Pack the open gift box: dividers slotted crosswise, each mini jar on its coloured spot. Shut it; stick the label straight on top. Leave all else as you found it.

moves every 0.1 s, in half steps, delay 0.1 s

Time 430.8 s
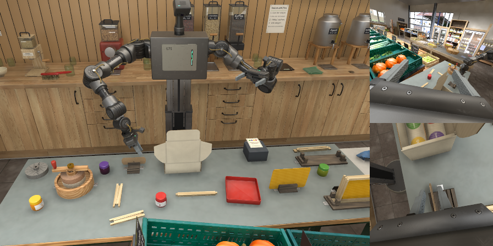C530 R439741569541591504511500401030e379638604 L583633580430507429429504570110e639672672

R420510497
R450506500
R474502499
hold
hold
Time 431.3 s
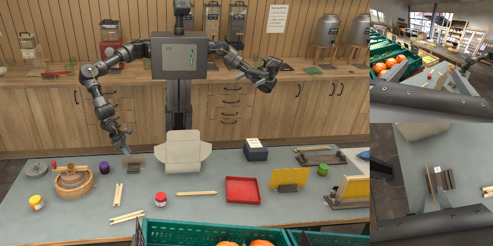C530 R427742569541591504511500401030e374638607 L583633580430507429429504570110e639672672

hold
hold
R500510500
R502524500
R502540502
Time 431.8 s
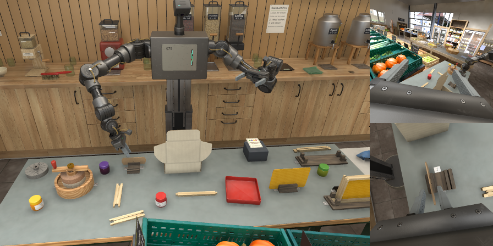C530 R428744569540591504511500401030e375639607 L583633580430507429429504570110e639672672

R502548502
R500546502
R502536502
hold
R500508502
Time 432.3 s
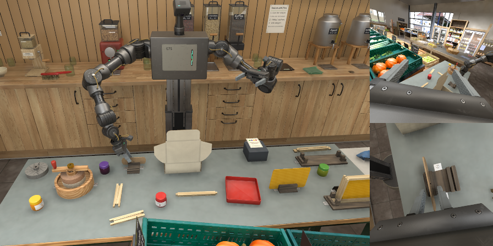C530 R428753569540591505511500401030e378645606 L583633580430507429429504570110e639672672

R498500500
R498500500500500500470
hold
hold
hold
hold
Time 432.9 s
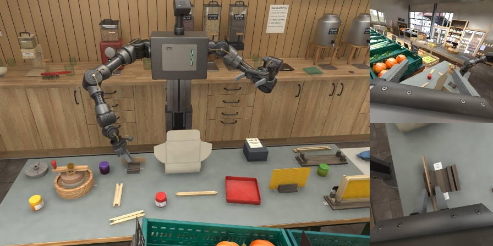C530 R428753569540591505511500401006e378645606 L583633580430507429429504570110e639672672

hold
hold
hold
R500476500
R502454500
R512442501500508500500
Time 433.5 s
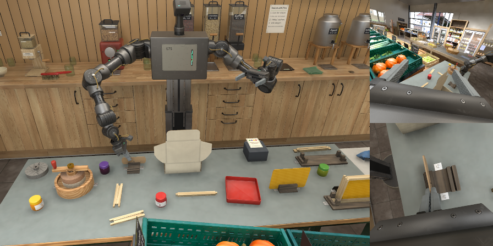C530 R428749569540591505511500401002e377643607 L583633580430507429429504570110e639672672

R526450503500518500500
R544458507500530500500
R558460506500538500500
R568462507500542500500
R569462510500544498500
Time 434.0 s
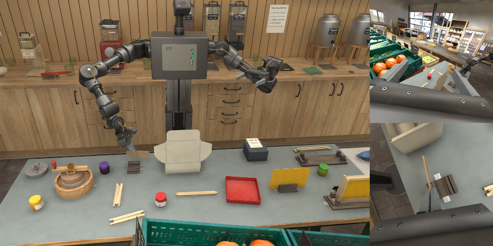C530 R438739570540592495487500401002e373639608 L583633580430507429429504570110e639672672

R571464512500544498500
R571466514500544498500
R571468516500542500500
R571470516500542500500e537496472
R572474518500544500500
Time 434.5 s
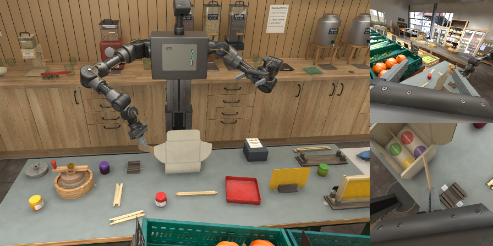C530 R455731574536591481454500411002e377639606 L583633580430507429429504570110e639672672

R572478518500544500500
R572486518500544500500
R575492514500544500500
R575502510500544500500
R576506506500544500500
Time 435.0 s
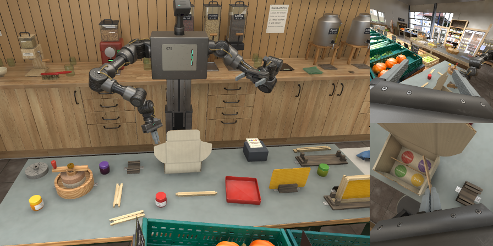C530 R472728578528591470426500433002e394641596 L583633580430507429429504570110e639672672

R576510502500544500500
R574512500500544500500
R575512498500544500500e631510476
R575512496500544500500
R575510494500544502500
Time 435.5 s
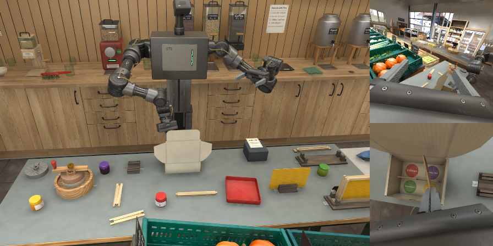C530 R490731578516591462407501463002e423645590 L583633580430507429429504570110e639672672

R571510494500544500500e629504500
R559506494500536500500e609484500
R543504495498526500500e584476501
R522500498500514500500e550480502
R508500501500506500500e522494502
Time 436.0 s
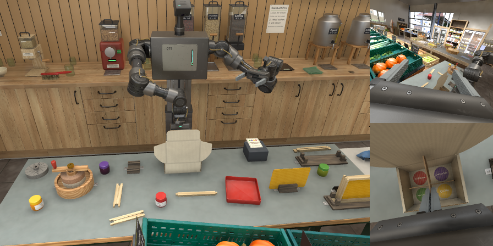C530 R502733577505591460401500488002e446643591 L583633580430507429429504570110e639672672

hold
hold
hold
R500520500
R502538502
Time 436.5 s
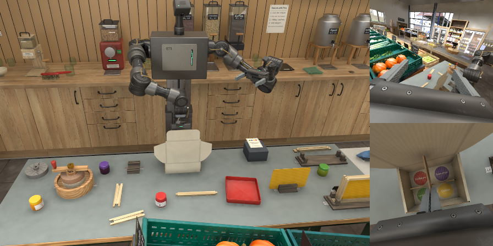C530 R502733577505591460401500489002e446643591 L583633580430507429429504570110e639672672

R500548504500502500500
R500540504
R498534502
R500532502
R500532500
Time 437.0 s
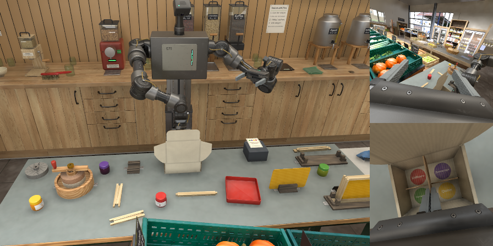C530 R502743578504591460401500490002e447650593 L583633580430507429429504570110e639672672

R500534500
R498536500
R498538500
R500536500
R500532500
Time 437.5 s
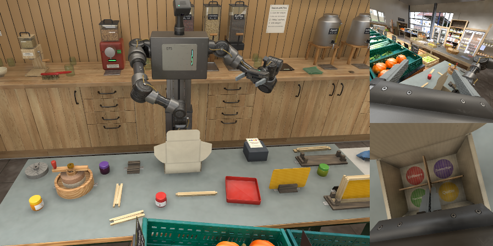C530 R502751577504591460401500490002e447655595 L583633580430507429429504570110e639672672

R500520500
hold
hold
hold
R500500502500500500518
hold
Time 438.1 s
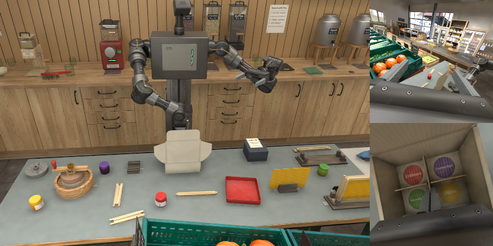C530 R502754577504591460401500489006e447657595 L583633580430507429429504570110e639672672

hold
hold
R500488500
R500466500
R498444498
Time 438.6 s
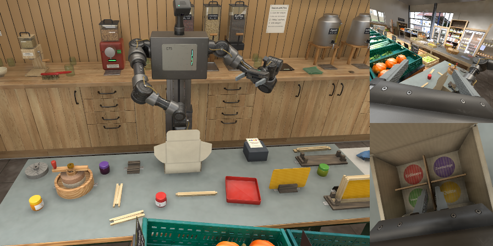C530 R503752578504591460401500489020e447656595 L583633580430507429429504570110e639672672

R494432499
R474438499e476456481
R442454500e448458480
R412470498
R392478496
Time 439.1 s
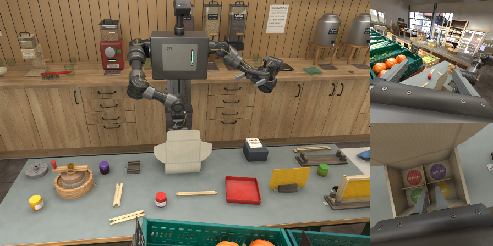C530 R494739577505591459401500489020e438646591 L583633580430507429429504570110e639672672

R382480497
R380482497
R382482497
R384484495
R384484495e376472527
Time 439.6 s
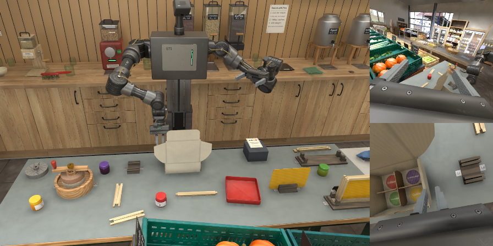C530 R466735576505591460401500489020e410641591 L583633580430507429429504570110e639672672

R382488495
R380492495
R382500495
R396502497
R418502497
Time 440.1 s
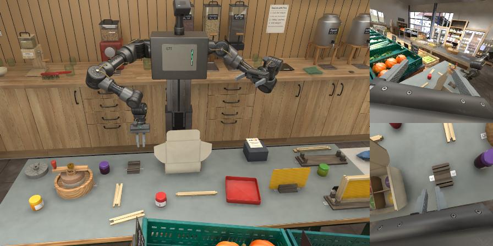C530 R439733574504591460401500490020e381637602 L583633580430507429429504570110e639672672

R450498498
R476498499
hold
hold
hold
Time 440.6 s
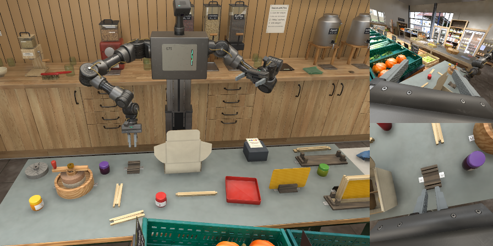C530 R432733574504591460401500489020e375637607 L583633580430507429429504570110e639672672

B501500500
R500500500 B509500500
B522500499
L501502494 B538500498
B550500497
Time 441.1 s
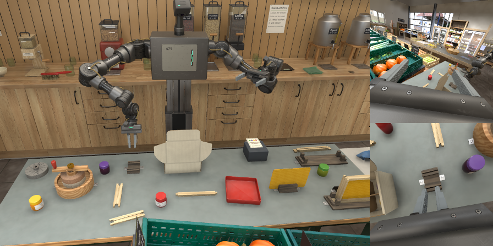C530 R433732568504591459401500490020e375637599 L583632574430507429429505570110e639672664

B559500497
B559500497
B555500497
B545500498
B530500498
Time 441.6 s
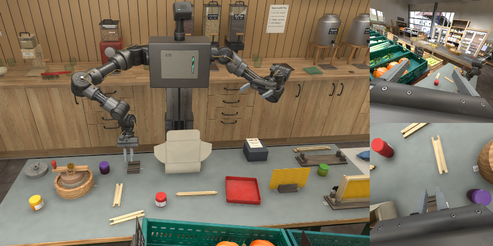C530 R433734537504592460400500491020e375637572 L583633541429507430430504571110e640672634

B514500499
hold
hold
hold
hold
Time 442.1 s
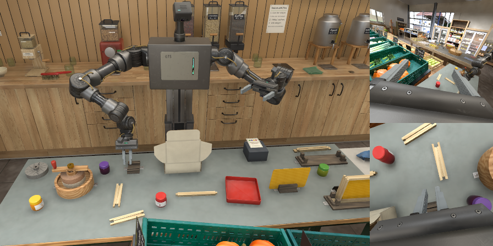C530 R433733536504591459400500491020e375637569 L583632540429507430430504571110e641672630

hold
hold
R500500500
hold
hold
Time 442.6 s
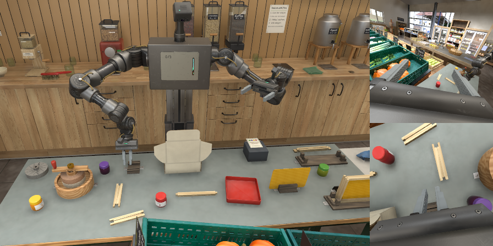C530 R433733535504591459400500491020e375637568 L583633539429507430430504571110e641672630

hold
hold
hold
L498502498502500500500
L496504496504500500500
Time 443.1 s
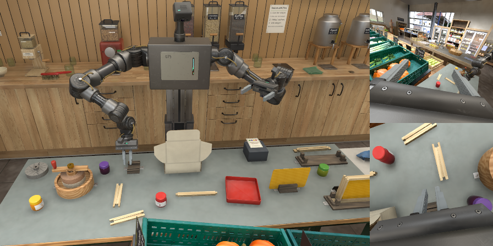C530 R433733535504591460400500491020e375637568 L583633539429507430430504571110e641672630

L493508489506500501500
L490512483510500503500e505488491
L489516477512500503500e507484489
L487524472516500504500e509480487
L485530470520500504500e508478483
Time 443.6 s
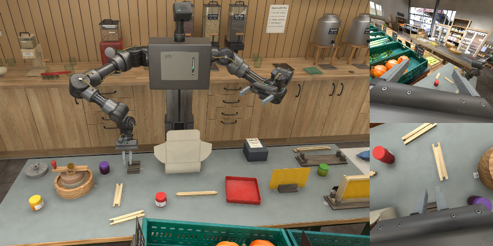C530 R433733535504591459400500491020e375637568 L581636535429511431430497571110e642669628

L486536466522498502500e510472481
L488542462526496503500e510470481
L490554459528494503500e512468481
L496562459530492501500e512464481
L503572458532488500500e514462483
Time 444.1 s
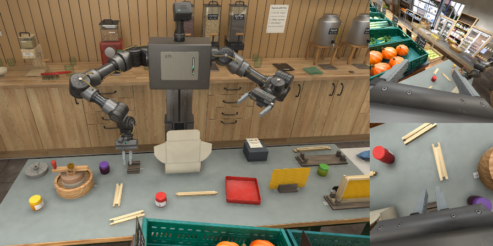C530 R433733535504591459400500491020e375637568 L578647526431524432428480566110e644662623

L512578461534484500500e514456483
L522588462536482498500e514458485
L536594466537478496500e515454490
L549600471537474494500e515454494
L565608479537470492500e514456498
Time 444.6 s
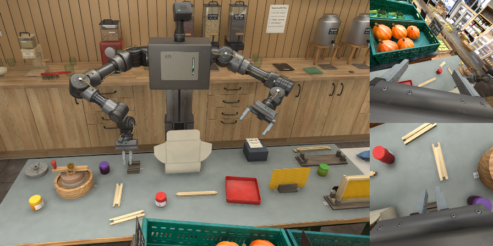C530 R433733535504591459400500491020e375637568 L584668517442545432419464546110e647652620

L582610487535466492500e514458502
L597612495533462490500e515456506
L614610505533460490500e515454508
L627608516532458487500e515456512
L640604528530456487500e514460518
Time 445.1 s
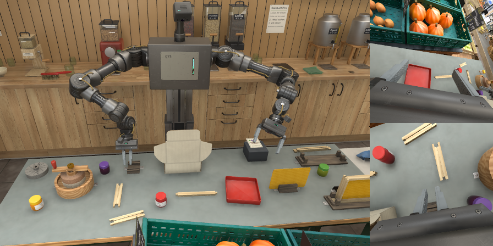C530 R433733535504591459400500491020e375637568 L608694516466567434408463509110e651642621

L644598540526454485500e514464522
L651588551524454485500e513468526
L656580564522454484500e511472523
L657572574520454484500e511470525
L650562579518456484500e509476525
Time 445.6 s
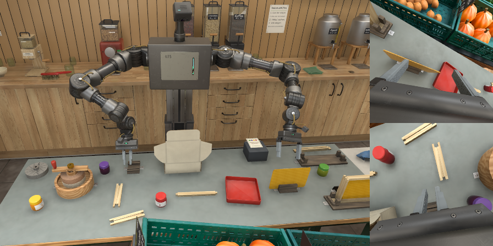C530 R433733535504591459400500491020e375637568 L643714529498581441408475468110e654634627

L644554584516458484500e509478527
L633546587514462483500e509484531
L623538586512464485500e507486527
L613530585510468485500e507486527
L600524581508470487500e506488523
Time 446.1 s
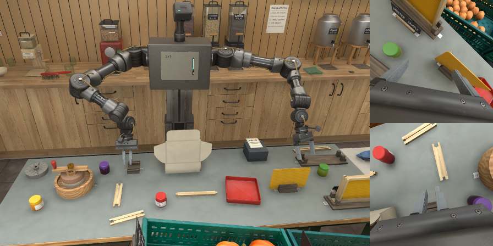C530 R433733535504591459400500491020e375637568 L674725550525585454421491439110e655630633

L584518574507474489500e504492523
L569514566505478491500e504494519
L556510555505484492500
L542508543503488494500
L527504527502492496500
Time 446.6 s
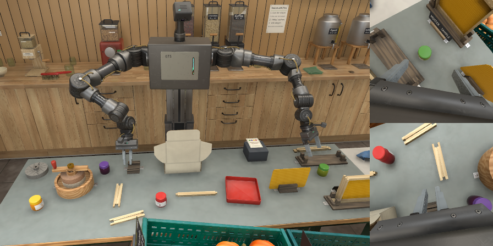C530 R433733535504591459400500491020e375637568 L690728565538585463432499427110e656629638

L514502516
L505500507500498498500
L502500502
hold
hold
R481504508498506500540 L511512489500500500472
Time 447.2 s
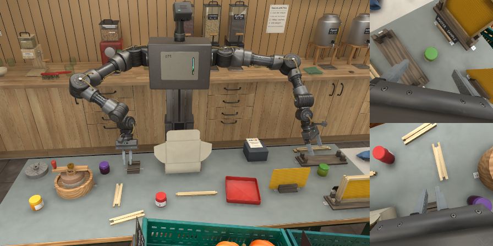C530 R433733535504591459400500491020e375637568 L692729567540585464433500426110e656629639

R460508518496512500540 L523528476
R430516529496522500540 L538546462
R409520536494526499540 L545556455e477540413
R397524543492530501531 L543552458e475542419
R392522544492532501500 L534536466500500498500e477538437
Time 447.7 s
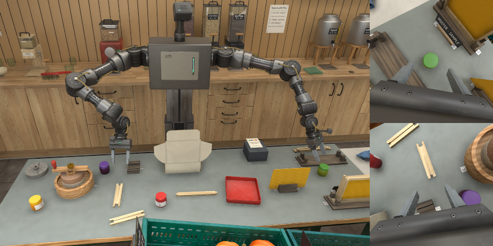C530 R417737541497590456400500507080e364639579 L701739558539585464433500426082e653636624

R396522545492532501500 L518518484
R401520543492530501500
R420516535494524501500
R439512525496518502500
R468506513498510502500
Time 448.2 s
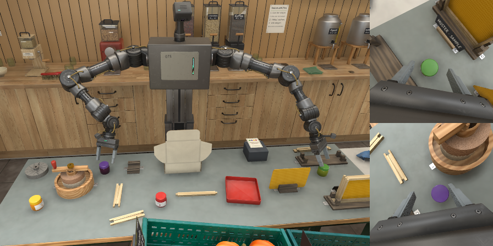C530 R396741550486587453404500529082e352641595 L703741557540584464433500425082e651639620

L500502498
hold
hold
hold
R498514502e502504496 L502512500
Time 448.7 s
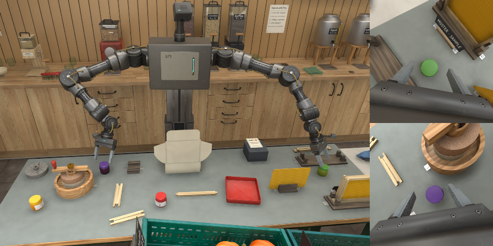C530 R394741550484587453405500531082e352641596 L703741557540584464433500426082e651639620

R498530502e505512494 L504528496
R498548502e509524495 L507548495
R500556502e508530497 L511558493
R498552502e511528495 L509554495
R498540504498500500500e508522497 L506542497
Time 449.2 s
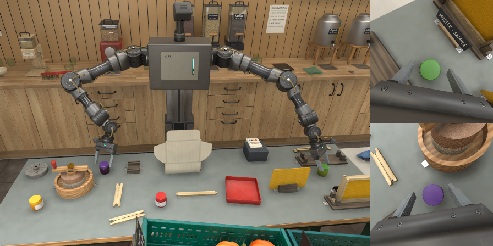C530 R394752551484587453405500531082e354646595 L705752555540585465433500426082e646649614

R500522502 L504522498
hold
L500500500
R500498500500500498460 L500498500500500500460
R500498500500500498460 L500498500500500500460
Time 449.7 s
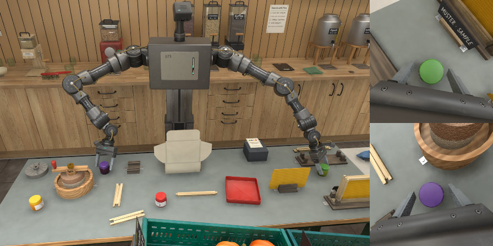C530 R394754551485586452405500531082e355648595 L705754555540585464433500426082e644652612

R500500498500500500460 L500500500500500500460
R500500500500500500460 L500500500500500500460
R500500500500500500460 L500500500500500500460
R500500500500500500490 L500500500500500500490
R500500500500500500490 L500500500500500500490
R500500500500500500490 L500500500500500500490
hold
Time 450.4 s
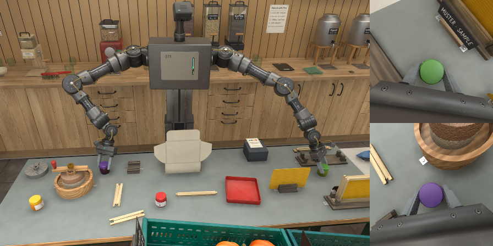C530 R394754551485586452405501531055e355648595 L705754555540585464433500426055e644652612

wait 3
R500478500 L500480500
R502458496 L496460500
R520444480500498500500 L474450495500504500500
R544446465500496500500 L447456492500510500500
R566450447500494500500 L413466484500516500500
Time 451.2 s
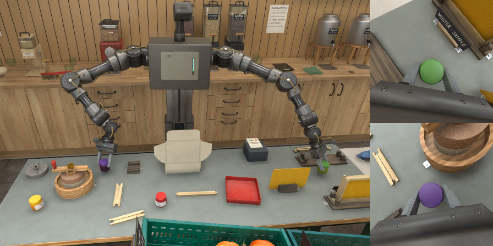C530 R397746548486587452404501529055e355644593 L701747554539585464431501427055e649644616

R578454434500494500500e558486416 L394474478500520500500
R587456427500494500500 L380478477500524502500
R589458427500494502500 L378478476500524502500
R590462433500494502500 L378480478500524502500
R587464439500494500500 L376480478500524500500
